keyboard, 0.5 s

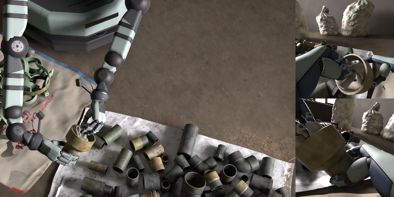R -167 1512 650, 69 67 25, 54 -26 -80, 61, tips 13 4 104, 17 77 105, 3 78 105, -10 71 102. L -120 1442 698, -59 62 -52, -51 21 83, 1, tips 13 -28 105, 18 -42 106, 3 -43 106, -11 -39 102. Camera 1555, 6 86 50, 100 -7 0

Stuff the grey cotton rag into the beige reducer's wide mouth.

R> x15 L> z28 thumb -3 42 14 index 1 -38 9 middle -1 -29 5 ring 0 -21 1
